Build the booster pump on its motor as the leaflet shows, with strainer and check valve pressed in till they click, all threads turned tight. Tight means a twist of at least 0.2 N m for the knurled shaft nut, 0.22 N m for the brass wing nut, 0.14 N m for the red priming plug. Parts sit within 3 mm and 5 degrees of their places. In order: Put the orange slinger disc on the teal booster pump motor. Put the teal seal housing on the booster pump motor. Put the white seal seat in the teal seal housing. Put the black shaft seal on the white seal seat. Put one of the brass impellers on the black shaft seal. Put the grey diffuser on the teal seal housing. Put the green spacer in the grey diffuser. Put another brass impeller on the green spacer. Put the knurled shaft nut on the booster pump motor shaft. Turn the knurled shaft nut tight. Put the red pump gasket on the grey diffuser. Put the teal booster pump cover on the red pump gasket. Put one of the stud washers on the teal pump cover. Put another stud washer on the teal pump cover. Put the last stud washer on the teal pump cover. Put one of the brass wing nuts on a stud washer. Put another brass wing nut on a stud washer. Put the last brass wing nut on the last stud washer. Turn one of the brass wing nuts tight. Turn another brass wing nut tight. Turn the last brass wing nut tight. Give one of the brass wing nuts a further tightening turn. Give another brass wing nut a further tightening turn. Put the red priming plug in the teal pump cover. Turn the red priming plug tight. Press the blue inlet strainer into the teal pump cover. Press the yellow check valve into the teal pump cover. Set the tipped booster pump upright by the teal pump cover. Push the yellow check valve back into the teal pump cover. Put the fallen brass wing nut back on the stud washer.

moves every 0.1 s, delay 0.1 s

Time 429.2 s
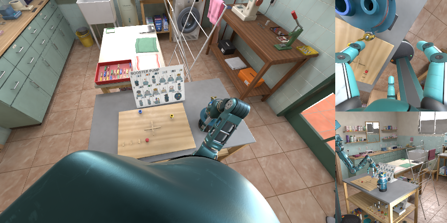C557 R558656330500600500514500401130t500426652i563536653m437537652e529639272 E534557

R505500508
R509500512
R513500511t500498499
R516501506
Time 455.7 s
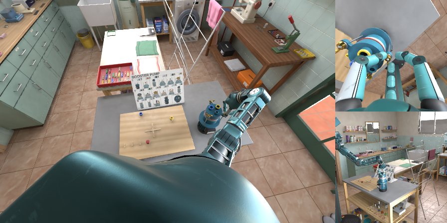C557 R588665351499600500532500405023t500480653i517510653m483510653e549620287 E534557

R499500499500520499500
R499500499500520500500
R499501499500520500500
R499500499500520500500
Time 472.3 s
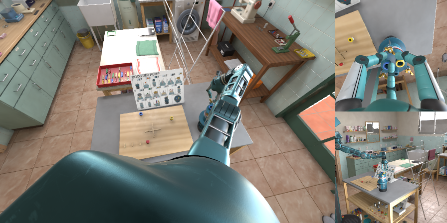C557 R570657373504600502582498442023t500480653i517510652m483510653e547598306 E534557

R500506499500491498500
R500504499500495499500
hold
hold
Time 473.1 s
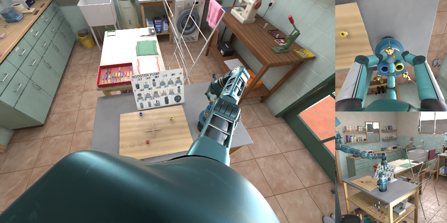C557 R570662373508600503589494454023t500480653i517510652m483510653e546597307 E534557

R500508500
hold
hold
hold
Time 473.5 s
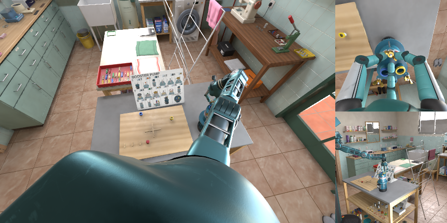C557 R570665373508600503588494454023t500480653i517510652m483510653e547596307 E534557

R499500500501507500500
R499500500501514500500
R498501500501517500500t500500499
R498500501501517500500
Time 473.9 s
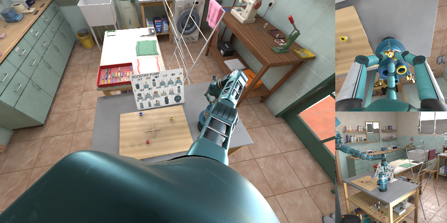C557 R570665373508600503583495445023t500480653i517510652m483510652e545602305 E534557

R498500501502516501500
R498501501502516501500t500501499m496502502
R499501501502517500500i497498499m494504503
R499501501502518500500t500500501i495497499m491505504
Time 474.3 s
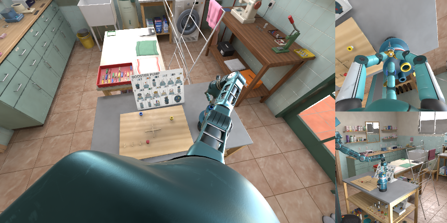C557 R569665373508600502568496427022t500481652i519511653m486508651e542609302 E534557

R500500501502517500500i493496498m489506504
R500501501502516500500t500498502i491495497m487507504
R500501501501511500500i489494495m488507503
hold
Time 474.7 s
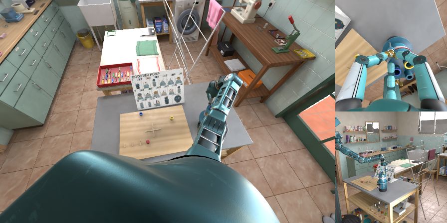C557 R568665373508600503548498413025t500481653i519511653m481511654e540615299 E534557

R501501500
R501501500501500500500
hold
Rt500499499i500500499m508495497
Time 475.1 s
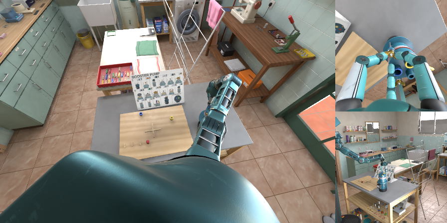C557 R568665373508600502545498411026t500481653i517510653m478512654e539615299 E534557

R501501500500501500500t500498498m512493495
R500501500501507500500m516491493
R500500501502515500500t500497498m506497497
R500500502502519500500t500497500i497498499m497502501
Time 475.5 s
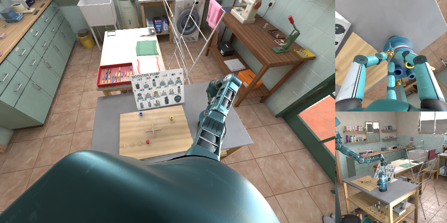C557 R568665373508600502541499409020t500480651i518511652m488507650e539616299 E534557

R500499502502519500500t500497502i495497499m492504503
R501499502502519500500
R502499501502519501500t500498504i492495498m496502502
R502500500502513501500t500496505i487492496
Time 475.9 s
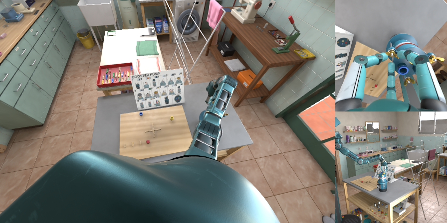C557 R568665374508600503517501401024t500482651i523513654m485509651e536619297 E534557

R503500500501506500500t500494506i485492496
Rt500491504
Rt500488503
Rt500486500
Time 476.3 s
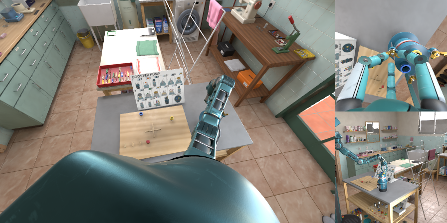C557 R567665374508600503507503400025t500484654i523513655m483510652e535620297 E534557

R503502499499500500500
R503502499499497500500
R503501500500495500500
R503500500500495500500
